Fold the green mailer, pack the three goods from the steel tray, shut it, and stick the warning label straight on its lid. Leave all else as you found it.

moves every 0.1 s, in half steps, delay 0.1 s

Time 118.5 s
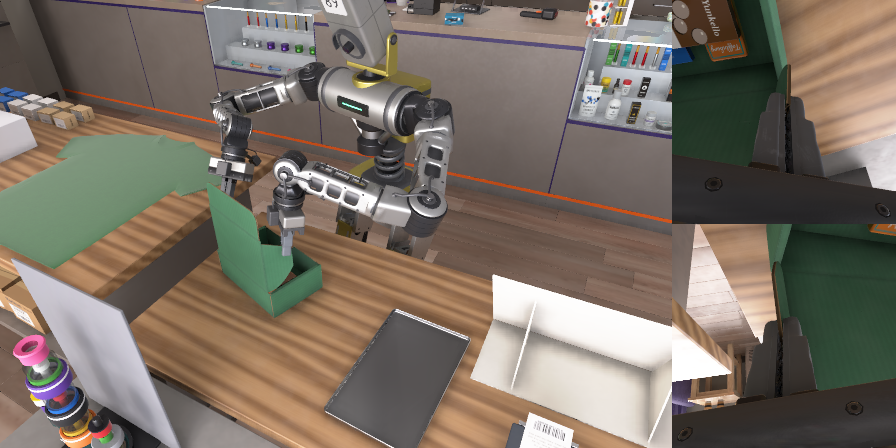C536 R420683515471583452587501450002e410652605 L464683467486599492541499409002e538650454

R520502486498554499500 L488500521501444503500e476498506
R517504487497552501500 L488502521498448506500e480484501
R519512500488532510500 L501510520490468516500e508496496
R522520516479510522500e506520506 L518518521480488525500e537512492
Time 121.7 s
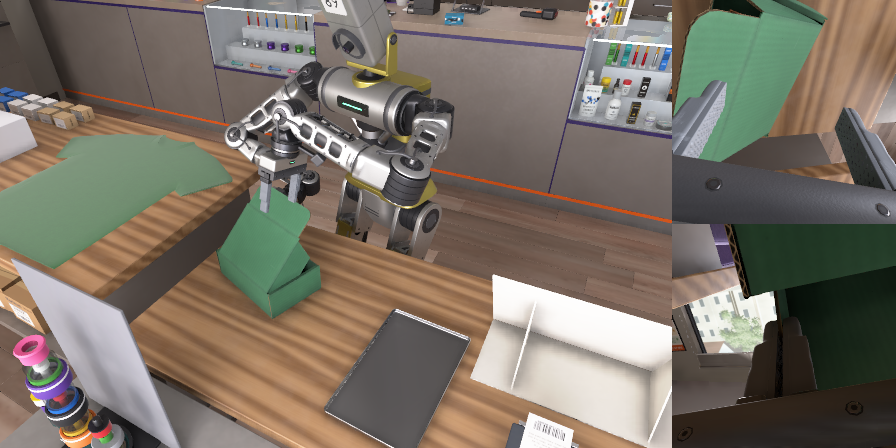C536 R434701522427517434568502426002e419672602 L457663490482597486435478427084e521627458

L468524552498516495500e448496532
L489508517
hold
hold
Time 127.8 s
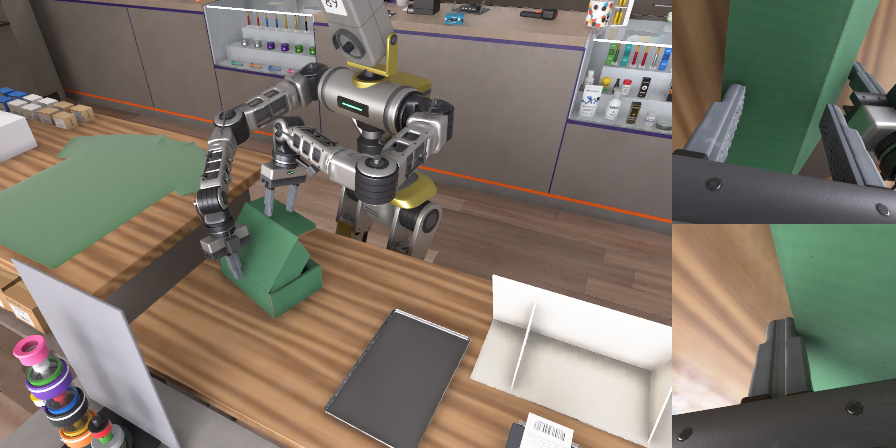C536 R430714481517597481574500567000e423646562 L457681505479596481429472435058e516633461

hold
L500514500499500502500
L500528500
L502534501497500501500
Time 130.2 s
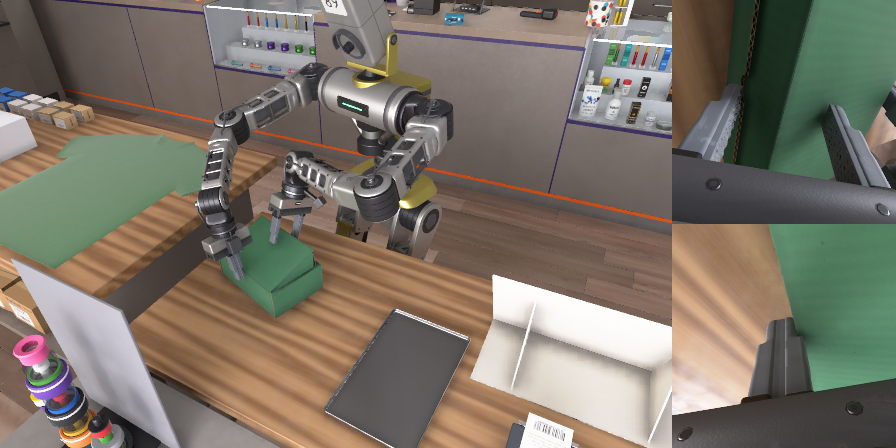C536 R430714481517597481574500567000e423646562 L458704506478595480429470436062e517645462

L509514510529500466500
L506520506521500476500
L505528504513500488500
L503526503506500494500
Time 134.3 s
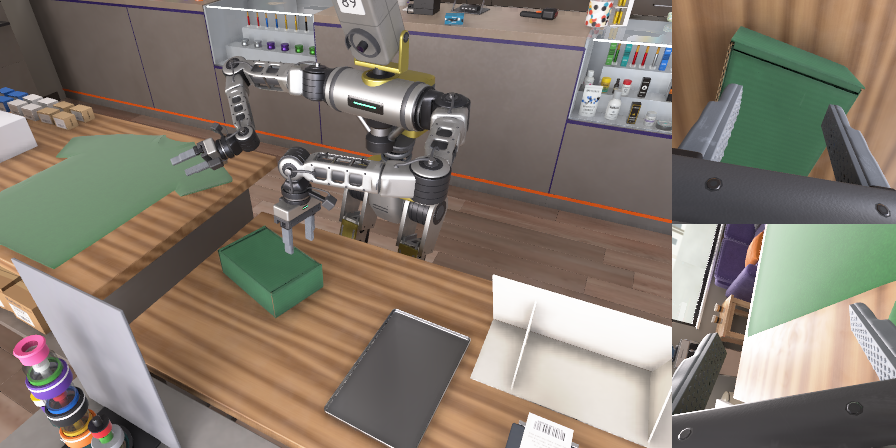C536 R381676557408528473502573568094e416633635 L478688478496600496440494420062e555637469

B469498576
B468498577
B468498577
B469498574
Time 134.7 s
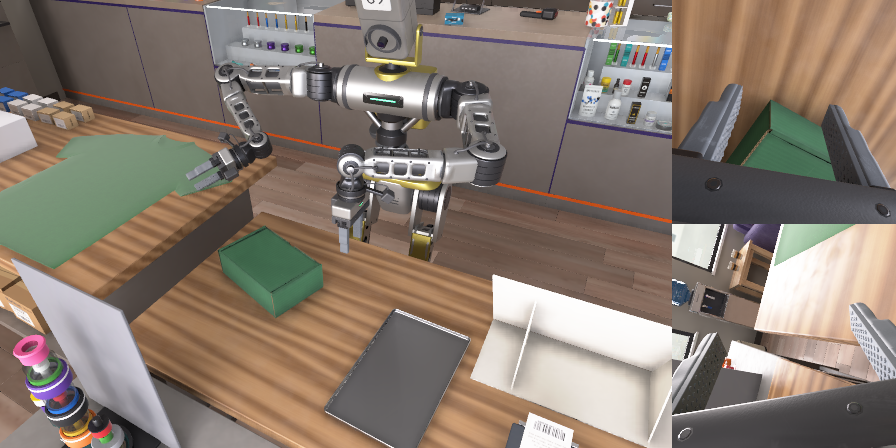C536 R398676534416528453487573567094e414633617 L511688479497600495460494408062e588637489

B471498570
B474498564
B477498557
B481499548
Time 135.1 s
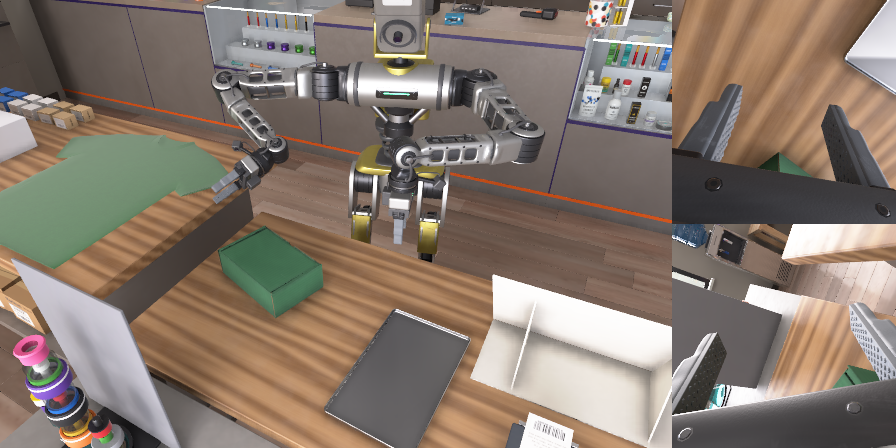C536 R417676518428528437473573563094e415633603 L538688487498600494480494402062e611637511

L498500499 B485499537
B489500526
R497502501 B494500514
R497500503 L498500499 B500500507
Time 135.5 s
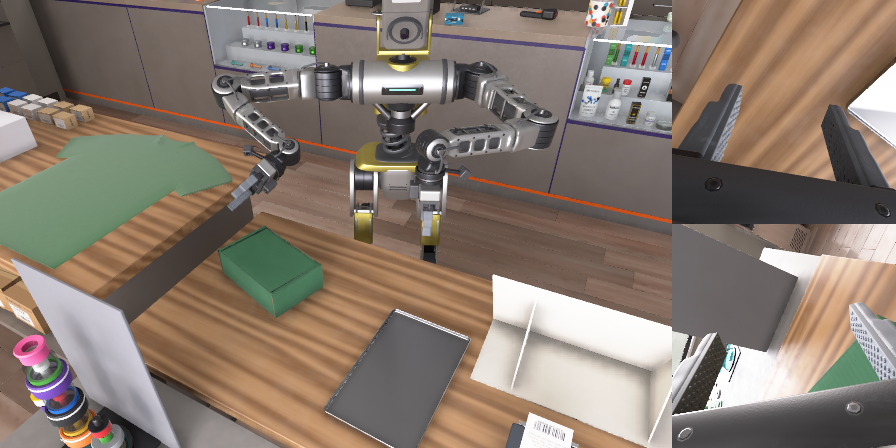C536 R427676511435528430467573560094e416633597 L551687493499600494490494401062e620637522

B505500510
B510500522
R503500497 B515501535
B520501546
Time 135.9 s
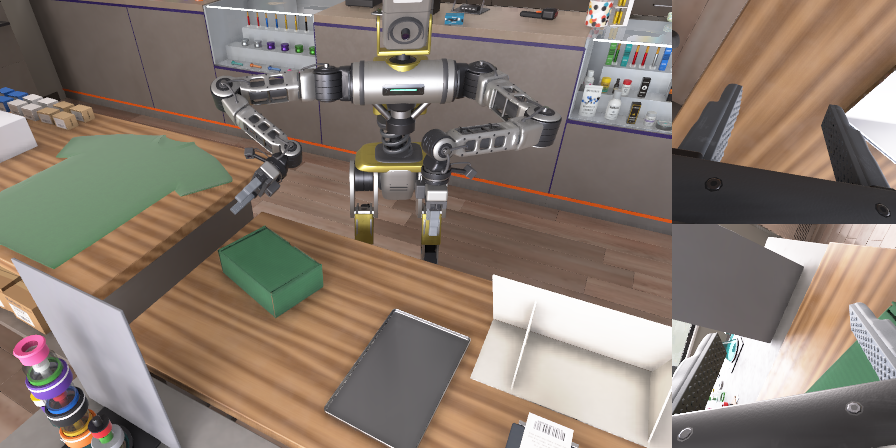C536 R432676503438528426464573558094e417633585 L556687491499600494495494400062e624637522

R501502496 L503502499 B524501555
R501500496 B527501563
B530502570
L502500501 B531503574
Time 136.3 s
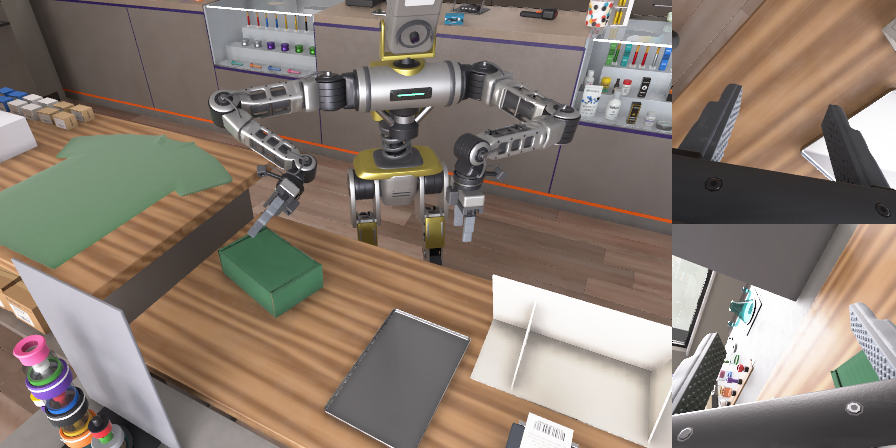C536 R452676473452528417454573551094e424633549 L577688483500600494512494401062e640637527

B532503577
B533502577
B533502576
B531502572
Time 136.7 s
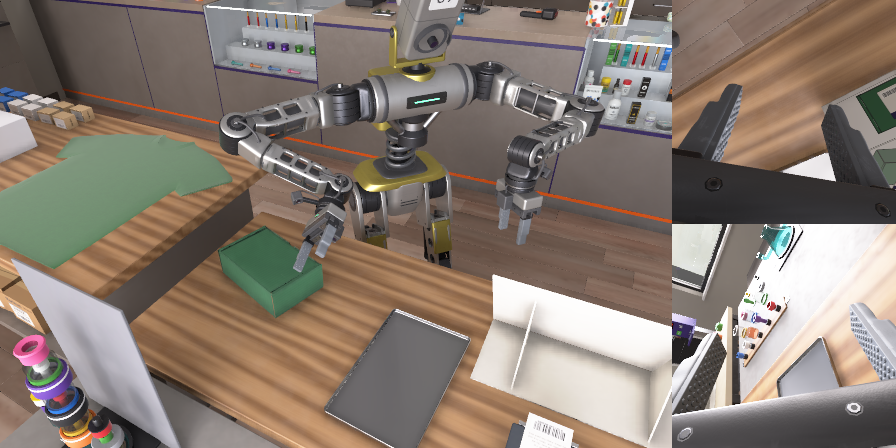C536 R488676441472528408444573539094e442633508 L607687480501600494535494406062e657637536

B528502567
B525502560
B522501551
B518500541
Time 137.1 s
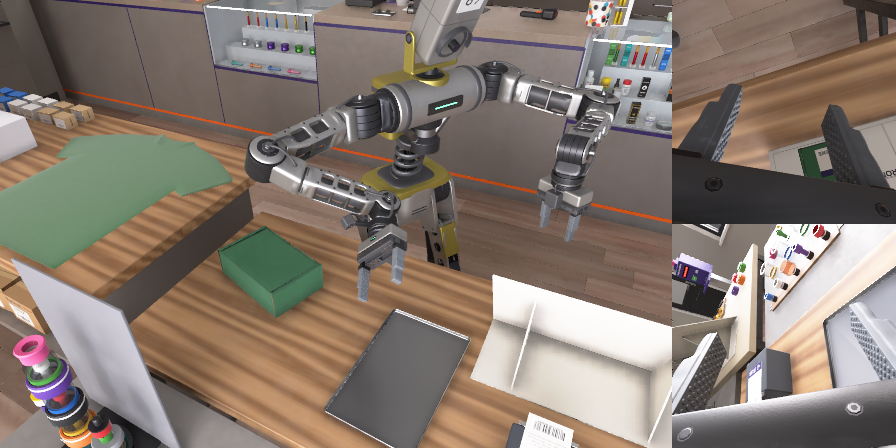C536 R522676420491528404437573527094e463633479 L632688482502600495552494415062e669637547

R497500501 L498500499 B513500531
B508500519
R497500503 L498498499
hold
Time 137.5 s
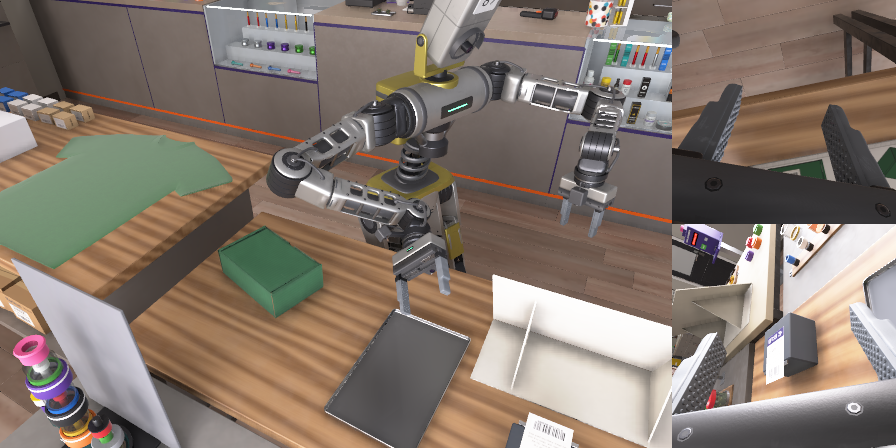C536 R537676414499528404435573522094e471633471 L641688484503600495559494420062e673637550

hold
L500500500
hold
hold
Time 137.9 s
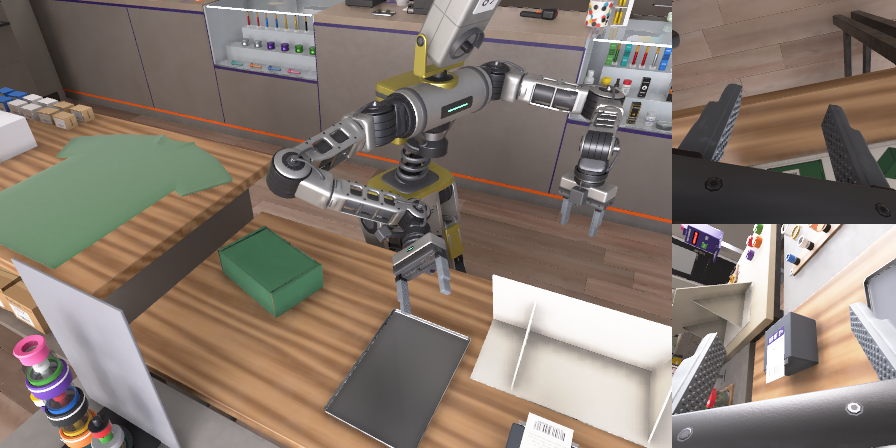C536 R537676414499528404435573522094e471633471 L641687484503600495559494419062e672637550

R504504495500498500500
R522520470498490499500
R541538440494480498500
R547548428492476497500
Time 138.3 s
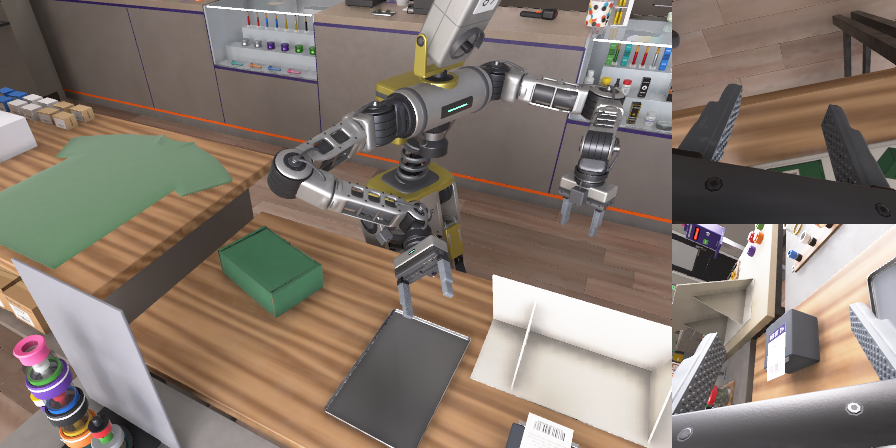C536 R540679410504527404434573518094e474633468 L641687484503600495559494419062e672637550

R550550427494476498500
R553548430494474498500
R559544432492474497500
R565542436492476497500
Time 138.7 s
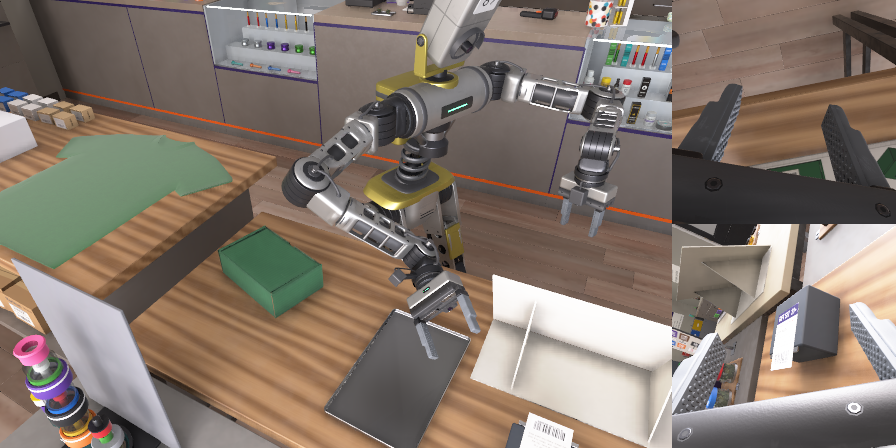C536 R551689394522521405434575502094e484636461 L641687484503600495559494419062e672637550

R574538442494478498500
R578534447496478499500
R576530455496480499500
R550518473496486499500
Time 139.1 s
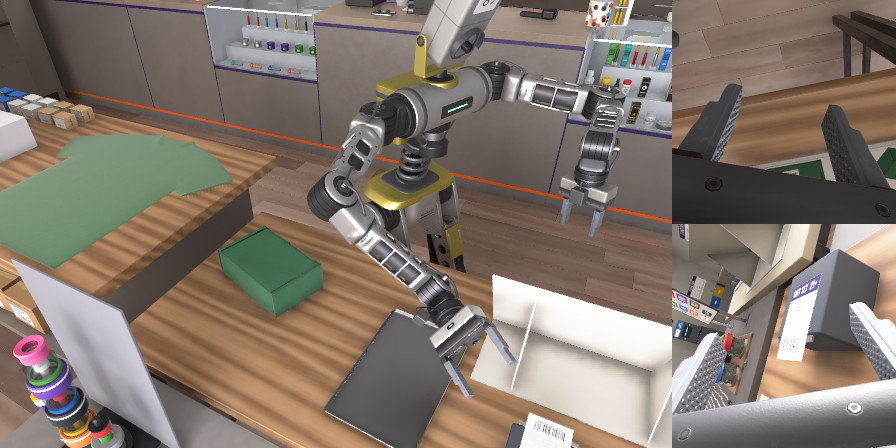C536 R567697381538517409436576487094e499642455 L641687484503600495559494419062e672637550

hold
hold
hold
hold
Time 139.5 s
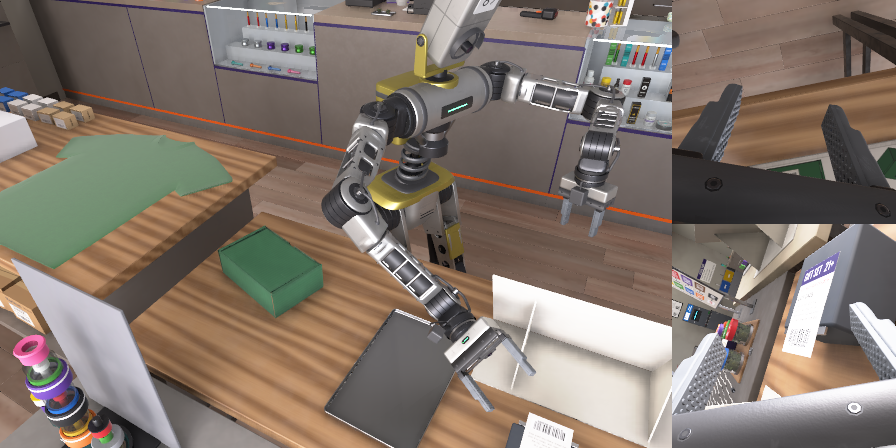C536 R571699379541515410437576484094e501643455 L641687484503600495559494419062e672637550

hold
R504506501509502486460
R509512503518502474460
R511516504522502470460
R511516504522502470464e502506501
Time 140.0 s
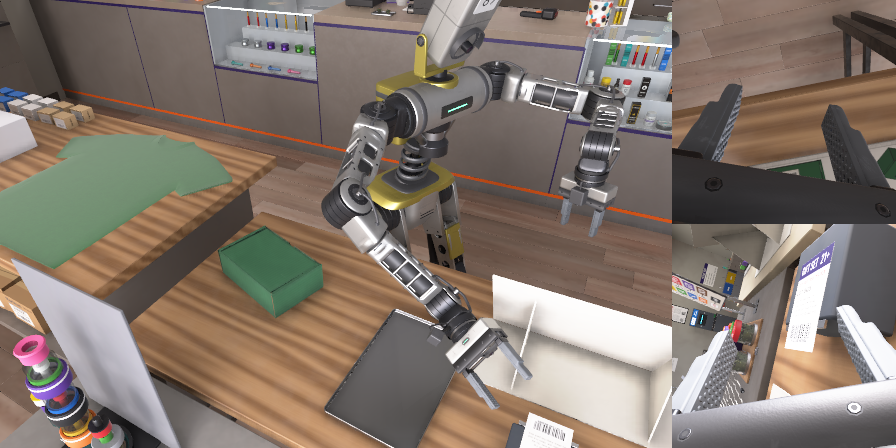C536 R572700380543518411447584491052e500645455 L641687484503600495559494419062e672637550

R509516503522502470500e502506501
R509514503522502470500e499508502
R509516503522502468500e499512502
R511516504522502468500e501512503
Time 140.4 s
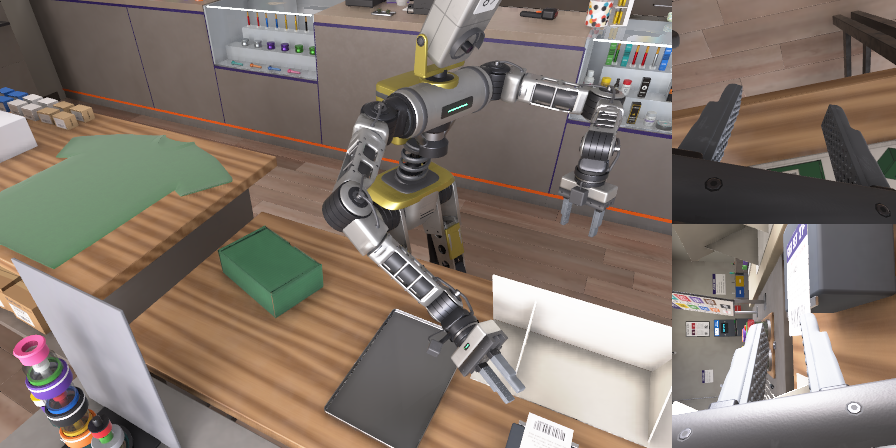C536 R575704380546522414468594507026e501647455 L641687484503600495559494419062e672637550

R511516504522502470500
R509514503520502469500
R510516501520502469500
R512514496516502472500
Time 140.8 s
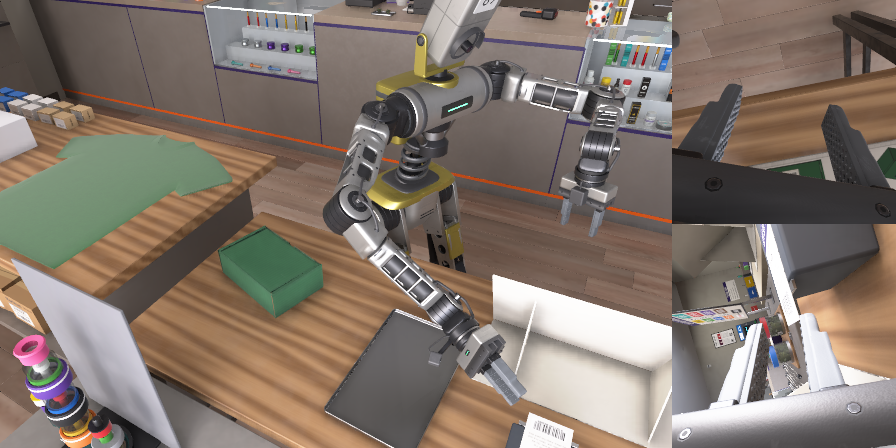C536 R577707381550524417491597523026e501650456 L641687484503600495559494419062e672637550

R517516483503502480500
R522518470490502486500
R522514468490502492500
R518506473
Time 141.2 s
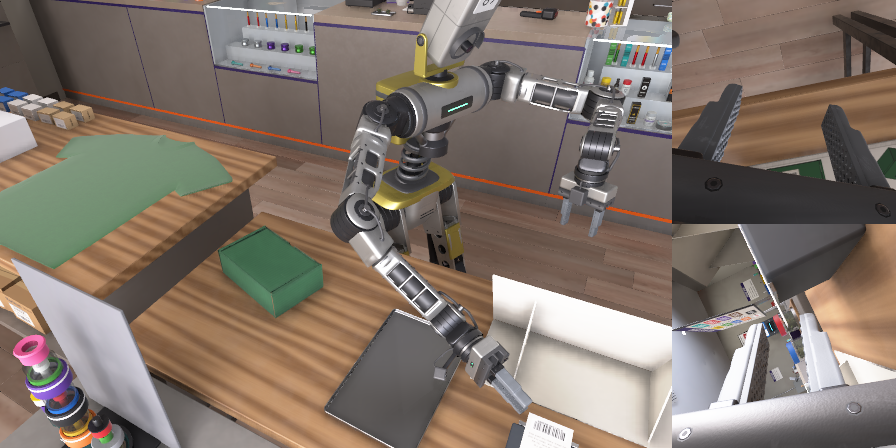C536 R581711377552517416506597523026e508657457 L641688484503600495559494419062e672637550

R510500484
hold
hold
hold
hold
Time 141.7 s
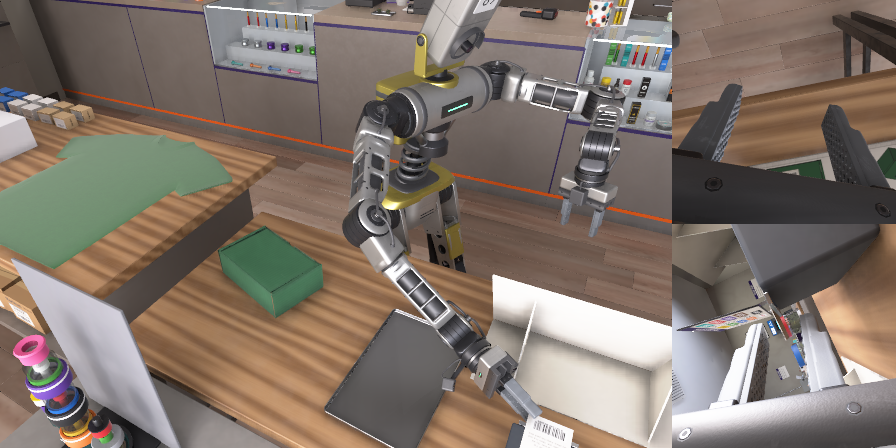C536 R583711374552516416506597523026e511658457 L641687484503600495559494419062e672637550

R501500498500500500475
hold
R500500500
hold
hold
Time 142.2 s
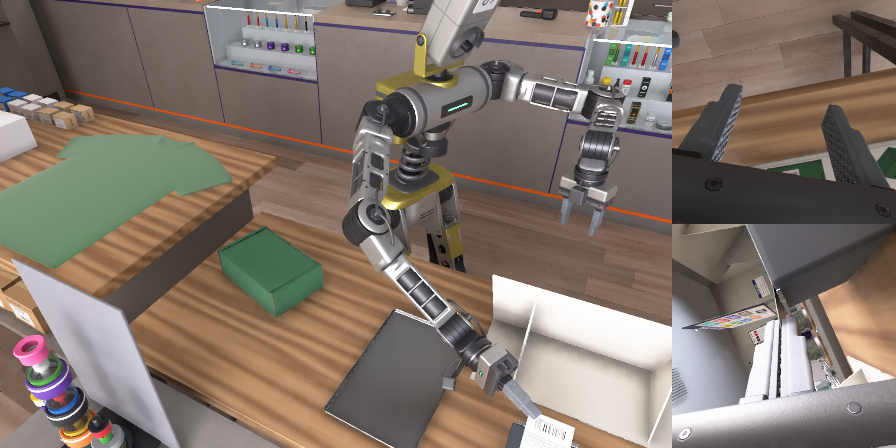C536 R583709373552514416507598521000e511658457 L641687484503600495559494419062e672637550

hold
R499504502
R499492502
R500476500e488474493
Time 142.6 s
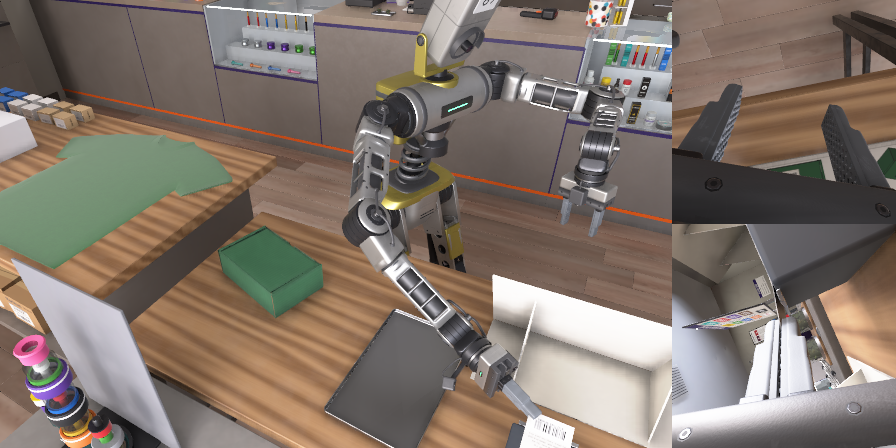C536 R583709373552515416506597522000e510657456 L641688484503600495559494419062e672637550

R498460499
R498454499
R498452499
R499448502
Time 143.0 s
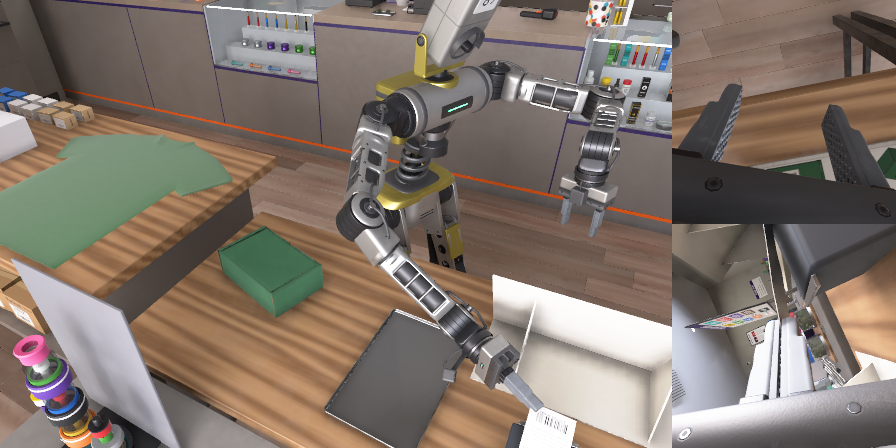C536 R582701373552516416506597523000e506651455 L641687484503600495559494419062e672637550

R499448504
R499466502
hold
R500500500
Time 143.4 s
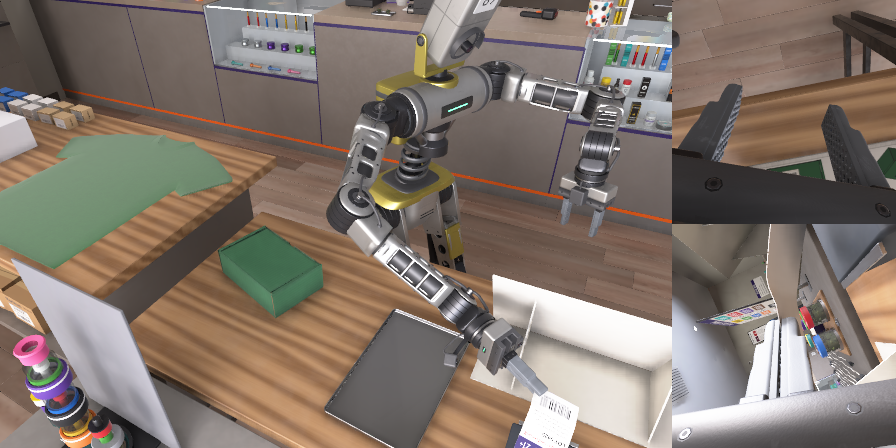C536 R582692374552516416506597523000e502647455 L641687484503600495559494419062e672637550

hold
R492498506
R454496526500496500500
R413492547500492500500e403476533
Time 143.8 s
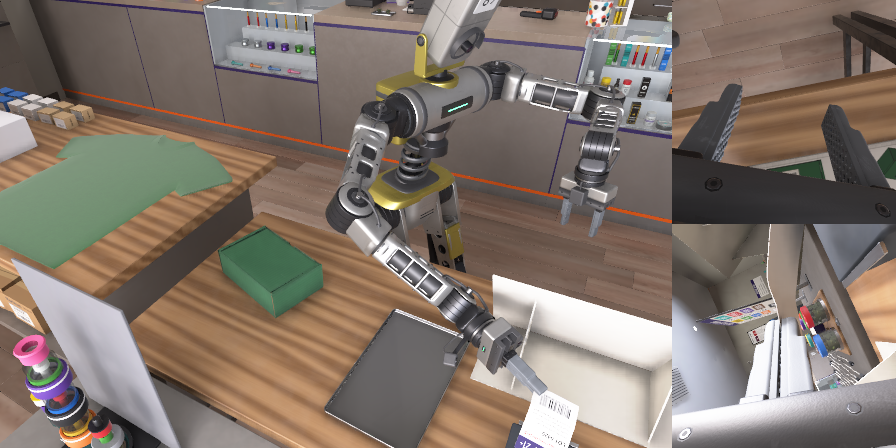C536 R581692375552516416506597523000e498646456 L641688484503600495559494419062e672637550

R392488559500490500500e390470546
R390486563500488500500e392470557
R392488563500488500500
R393490566500488500500
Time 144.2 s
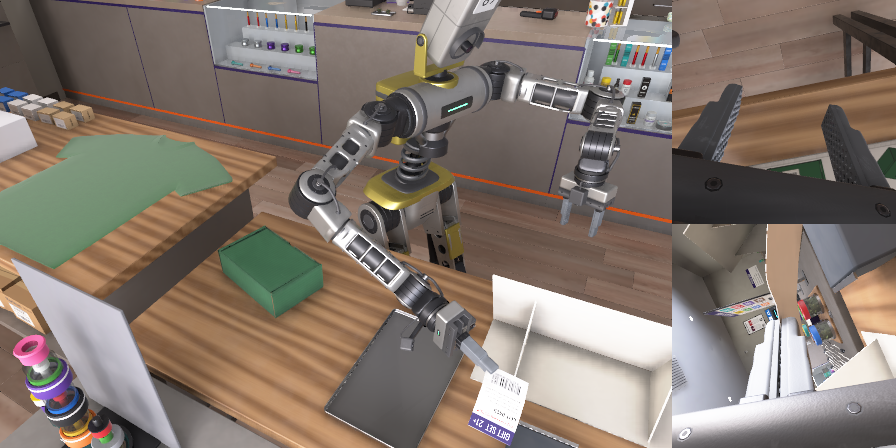C536 R558689387558517420504597523000e474639468 L641688484503600495559494419062e672637550

R401488575500488500500
R414490586500486500500
R436492600500480500500
R461494614500474500500e452466574
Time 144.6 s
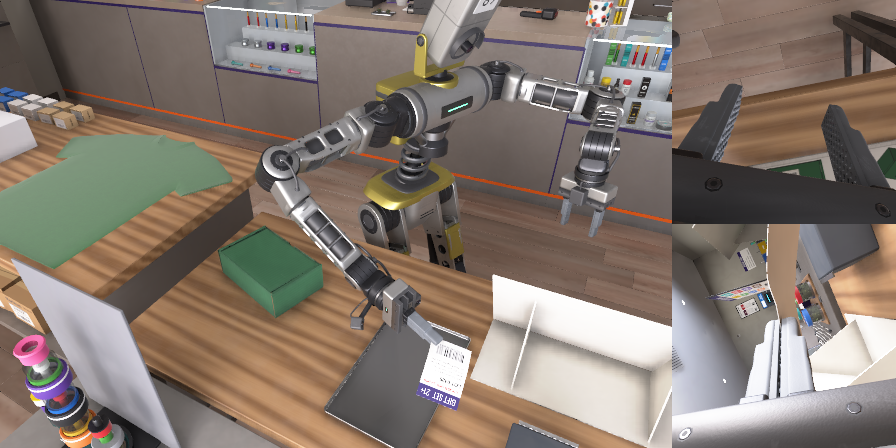C536 R538687405565517426502597523000e459631485 L641687484503600495559494419062e672637550

R490496622500470500500
R513498624501468498500
R528500623501468498500
R535500621500470500500
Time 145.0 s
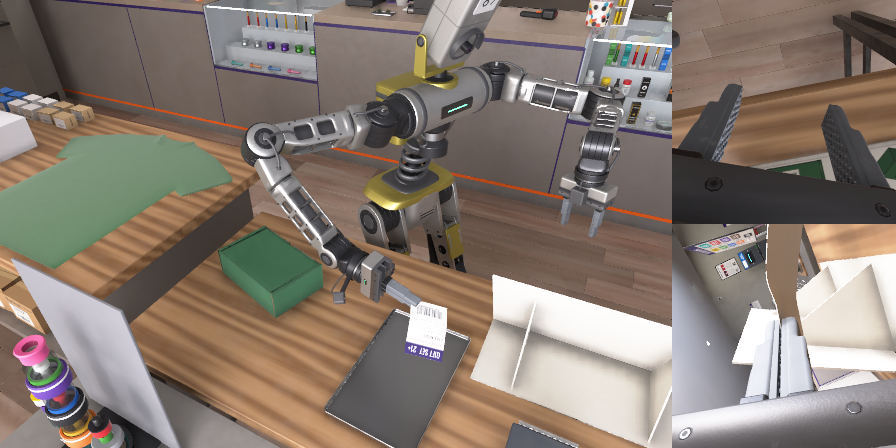C536 R536686431580517442497597523000e454625496 L641687484503600495559494419062e672637550

R537500622500470500500
R539502622500470500500e495488515
R544502620500470500500
R552500614500468500500
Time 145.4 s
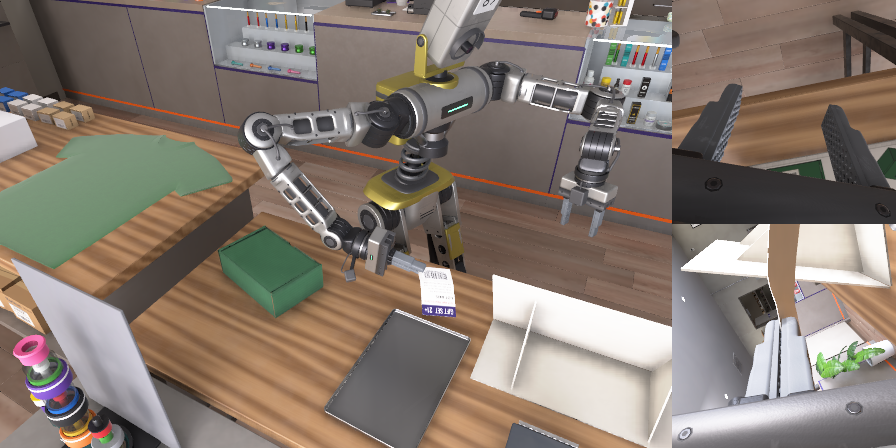C536 R545686456590517460492597522000e453622499 L641687484503600495559494419062e672637550

R567502605500466500500
R585502590500466500500
R603502562500470500500
R616500537500472500500
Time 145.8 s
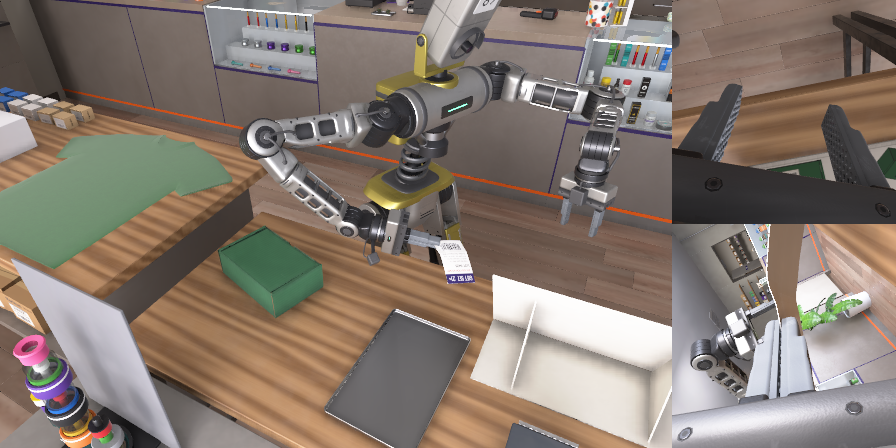C536 R560686477597516482487597519000e457628488 L641687484503600495559494419062e672637550

R624500517500474500500
R625500502500478500500
R624500493500480500500e595552413
R623500489502480501500e605540421
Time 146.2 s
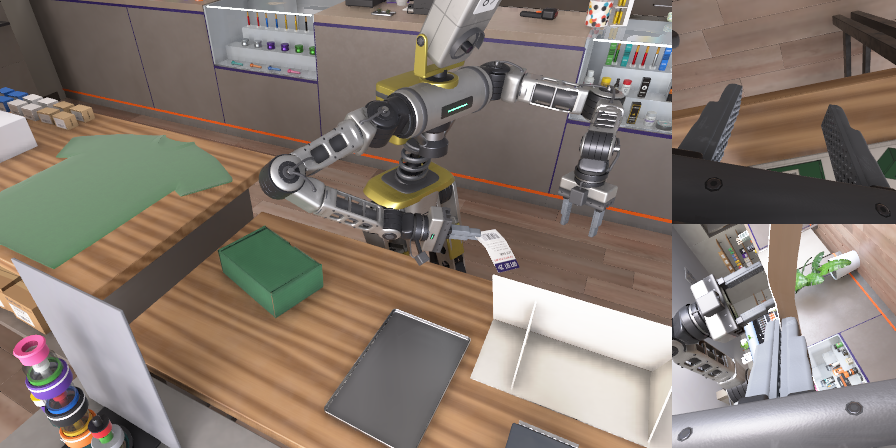C536 R587686480599516500485597517000e474642469 L641687484503600495559494419062e672637550

R624500487499480502500e614532432
R617500489499482502500e609522446
R573498492500490500500e568510469
Re522502491
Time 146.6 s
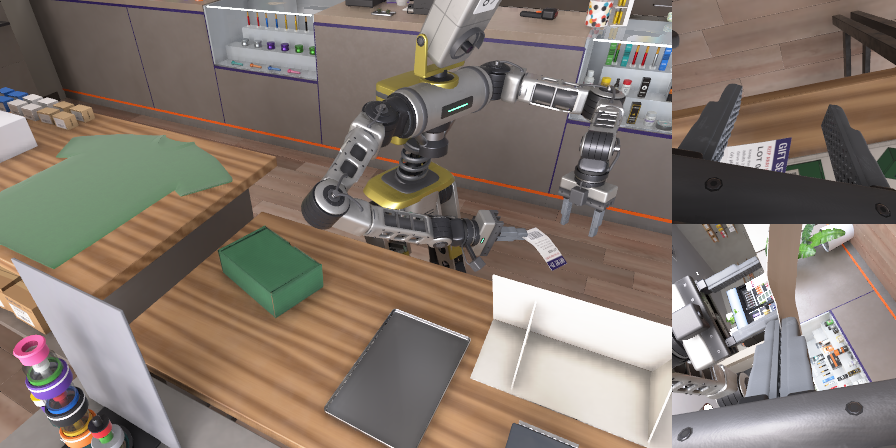C536 R613686479598516514482597514000e495647458 L641687483503600495559494419062e672637550

R499500496
hold
hold
hold
